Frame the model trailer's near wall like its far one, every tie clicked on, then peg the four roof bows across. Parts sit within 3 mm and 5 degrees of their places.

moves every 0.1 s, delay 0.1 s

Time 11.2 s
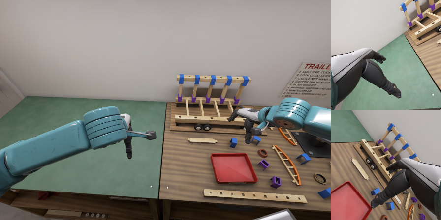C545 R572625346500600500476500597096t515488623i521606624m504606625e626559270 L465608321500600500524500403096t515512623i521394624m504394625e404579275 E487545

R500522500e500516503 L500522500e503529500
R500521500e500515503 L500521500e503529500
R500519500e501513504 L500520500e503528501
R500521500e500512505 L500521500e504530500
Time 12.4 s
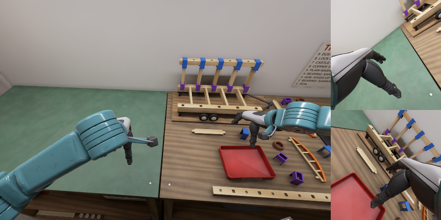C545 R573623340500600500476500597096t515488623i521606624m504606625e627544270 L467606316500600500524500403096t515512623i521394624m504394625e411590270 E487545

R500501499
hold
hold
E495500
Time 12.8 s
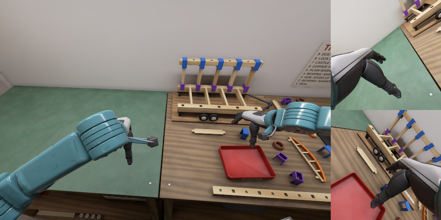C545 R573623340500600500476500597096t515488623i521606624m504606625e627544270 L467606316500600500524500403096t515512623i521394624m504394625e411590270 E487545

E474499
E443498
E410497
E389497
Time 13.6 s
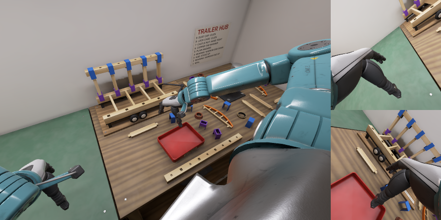C544 R495623364500600500424500565096t515488623i521606624m504606625e579545339 L423606282500600500576500435096t515512623i521394624m504394625e404591212 E451544

hold
hold
hold
hold
hold
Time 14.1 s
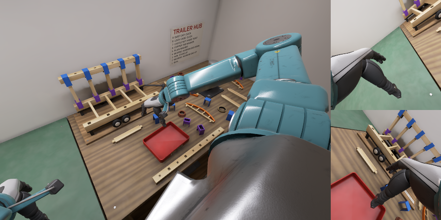C544 R483623363500600500418500558096t515488623i521606624m504606625e569545346 L418606275500600500582500443096t515512623i521394624m504394625e407591203 E446544

hold
R492500499500502500500t500505501i500495501m500494500 L494498494
R483501497500505500500t500511501i500489501m500489500e502559492 L487495487
R471503493500509500500t500511501i500488501m500488500e486579490 L477492478
R460503490500511500500t500512500i500488500m500488500 L469490471e477481462
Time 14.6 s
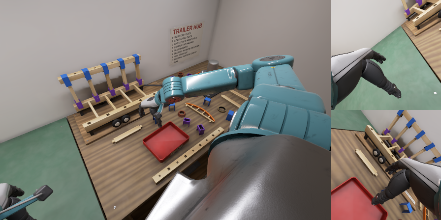C544 R476624362500600500423500563083t515498624i521595626m504596625e567566343 L413604269500600500582500443096t515512623i521394624m504394625e403590197 E446544

R451503488500512500500t500512500i500489500m500488500 L462488464e470468450
R448505487500513500500t500512500i500489500m500488500 L458485459e477469443
R456510488501512500500i500496500m500498500 L456484457e489476440
R471516492501508500500t501526497i500485499m500492499 L455484457e496478440
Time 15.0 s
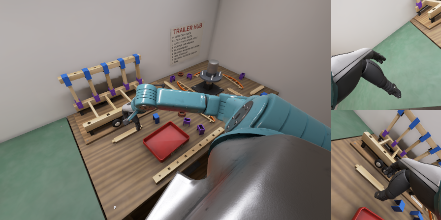C544 R458626357500600499434501575059t515510624i521583626m504584625e550586340 L399599255500600500582500443096t515512623i521394624m504394625e396580180 E446544

R486518496500504500500t500502500i500497500m500497500 L455484457
R495515499t501515498i500488499m500491499 L456484457
R499509500t499490501i500505500m500500501 L455484457
Rm500501500 L455484457
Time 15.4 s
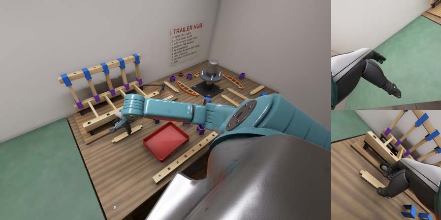C544 R452632356500600499438500578037t516523624i521574625m504578625e540594337 L377591234500600500582500442096t515512623i521394624m504394625e397567151 E446544

R501501500 L456485457
L458485459
L465488467
L476492477
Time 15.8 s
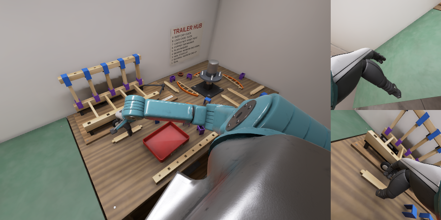C544 R452633356500600500438500578051t514514625i521580625m504580625e541594337 L361586219500600500582500443096t515512623i521394624m504394625e402560139 E446544

L487496488
hold
hold
L500500500
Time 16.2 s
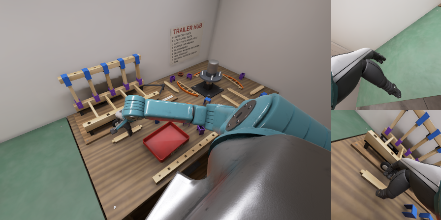C544 R452633356500600500438500578052t514514625i521580625m504580625e541594337 L357584214500600500582500443096t515512623i521394624m504394625e404556135 E446544

hold
R500501500t501505500i500497500m500497500
R499505501t501506500i500495500m500495500
R499510502t501506500i500495500
R499516502t500505500i500495500m500495500
R499519502501501500500t500504500i500495500m500495500
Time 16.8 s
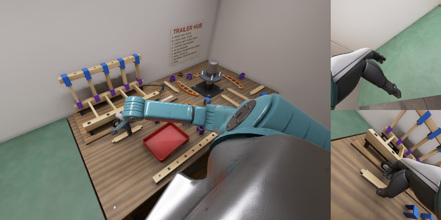C544 R452635356500600500438500578041t515519625i521575625m504576625e541595336 L357584214500600500582500443096t515512623i521394624m504394625e404556135 E446544

R499517501t500504500i500495500
R499512500t500504500i500495500m500496500
R500507500t500505500i500495500m500496500
Ri500495500m500496500
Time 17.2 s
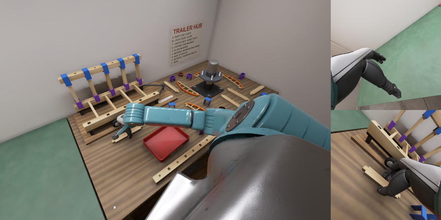C544 R451641357500600500439500579033t515522625i521570625m504571625e540596334 L357584214500600500582500443096t515512623i521394624m504394625e404556135 E446544

Rt500506499i500495500m500496500
Rt500507499i500495500m500496500
Ri500495500m500496500
Ri500495500m500496500
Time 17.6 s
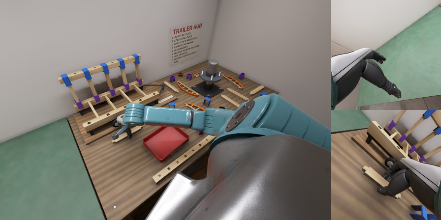C544 R451641357500600500439500579026t515524625i521564625m504566625e540596335 L357584214500600500582500443096t515512623i521394624m504394625e403556136 E446544

Rt501501500m500496500
Ri500500499m500495500
Rt501506499i500496499m500499500
Rt501515497i500491498m500498499
Rt502522494i499486496m500496497
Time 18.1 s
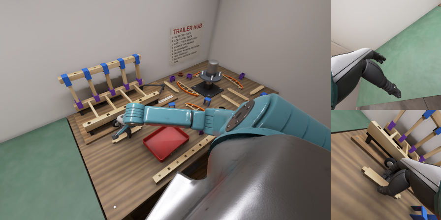C544 R451641357500600500439500579022t515525625i521561625m504562626e540596335 L357584214500600500582500443096t515512623i521394624m504394625e403556135 E446544

Rt502524493i499486495m500494497
R501503500i499485494m500493497
R501497500
R500488500499500500500
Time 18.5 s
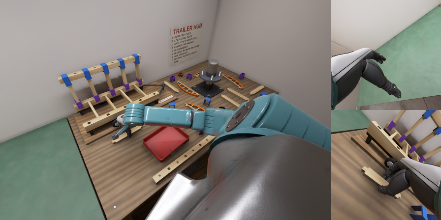C544 R452641357500600500439500579020t514526624i521560626m504562625e540596334 L357584214500600500582500443096t515512623i521394624m504394625e404556135 E446544

R498471501498500503500
R494458501495500507500
R486451503488500516500
R479450504482499523500e506488508
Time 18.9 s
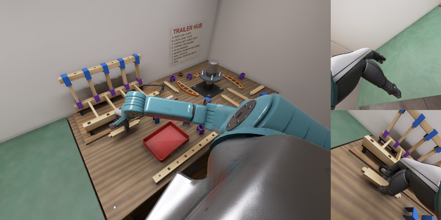C544 R448625357488599491439500579020t514526624i521560625m504562625e541593338 L357584214500600500582500443096t515512623i521394624m504394625e404556135 E446544

R474452505478499529500
R471457505476500532500
R470465505475500533500
R469472505474500533500
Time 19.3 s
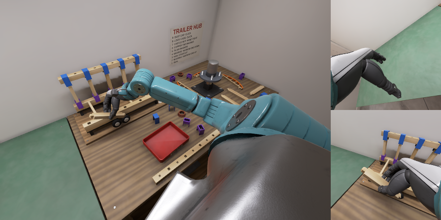C544 R436608357453580463438500579020t514526624i521560625m504562625e542592338 L356584214500600500582500443096t515512623i521394624m504394625e404556135 E446544

R469480505474501533500
R469487504475501532500
R470495503476501531500
R472502502479501528500
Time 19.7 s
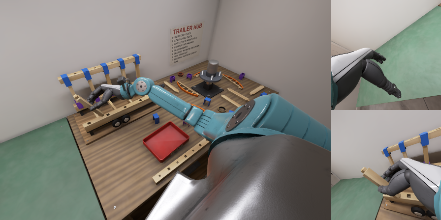C544 R420598359424526440438500579020t514526624i521560625m504562625e531602329 L357584214500600500582500443096t515512623i521394624m504394625e404556135 E446544

R479510500485500520500
R488515499492500512500t504523493
R495514499496500505500
R499509500
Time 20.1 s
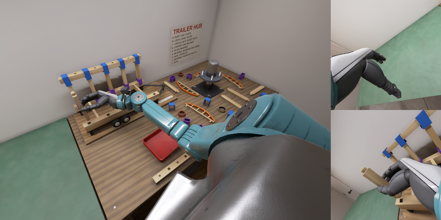C544 R414602359421500439439500579020t514526624i522560625m504562625e520607320 L357584214500600500582500443096t515512623i521394624m504394625e404556135 E446544

R500504500
hold
hold
hold
hold
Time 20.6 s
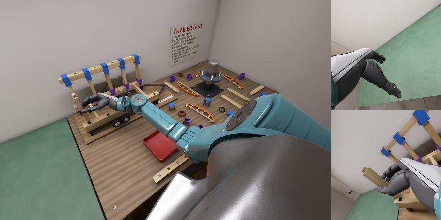C544 R414603359421500438439501579020t515526624i522560625m504561625e520608320 L357584214500600500582500443096t515512623i521394624m504394625e404556135 E446544

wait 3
R502502498498501501500
R503504497497502501500
R502505498
R500505499
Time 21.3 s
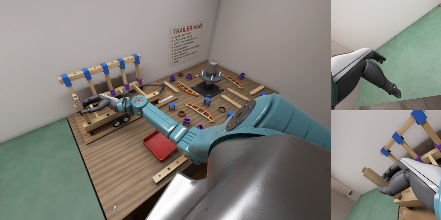C544 R415604358420498440440502580020t515526624i522560625m504561625e521609318 L357584214500600500582500443096t515512623i521394624m504394625e404556135 E446544

R499506500
R500506500
R500505500
R500505500
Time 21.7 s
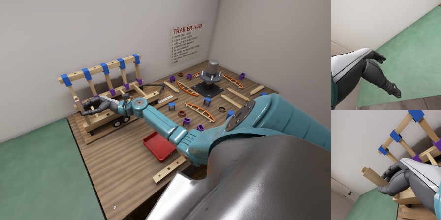C544 R415606358420498440440502580020t515526624i522560625m504561625e520609317 L357584214500600500582500443096t515512623i521394624m504394625e404556135 E446544

hold
R500502500
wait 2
R500501500t501517496i499489497m500495499
R500500500t500505499i500497499m500499499
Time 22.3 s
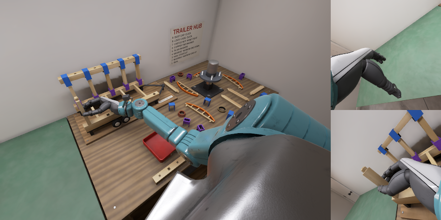C544 R415607358420498440440502580020t515526624i522560626m504561625e520609317 L357584214500600500582500443096t515512623i521394624m504394625e404556135 E446544

Rt500499500i500501500m500501500
Rt500499500m500501500
Rt500498500i500502500m500502500
R501500501t500498500i500502500m500503500
R508500505t500495500i500508500m500507500
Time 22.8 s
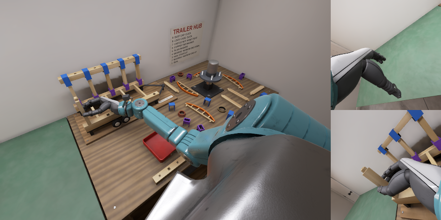C544 R415607358420498440440502580024t515524625i522563626m504563625e520609317 L357584214500600500582500443096t515512623i521394624m504394625e404556135 E446544

R514500510t500491499i500513499m500512500
R518501513t500494499
R517501513t500498500i499507500
R510500508
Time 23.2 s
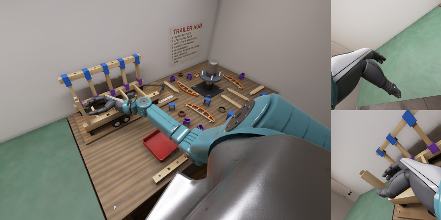C544 R420607361420498440440502580042t515517624i522574625m504574625e522609319 L357584214500600500582500443096t515512623i521394624m504394625e404556135 E446544

hold
hold
R508496503501501498500t500498500i500501500m500502500
R518492507502502495500t500493500i500507500m500507500
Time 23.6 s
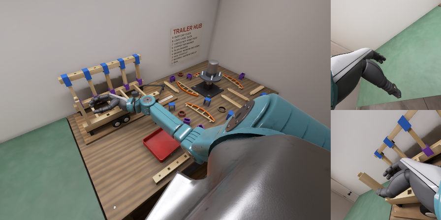C544 R422607364420498440440502580044t515517625i521577626m504576625e524608320 L357584214500600500582500443096t515512623i521394624m504394625e404556135 E446544

R533484512504503492500
R546478516506504489500
R555477516507505486500
R558480514507505486500
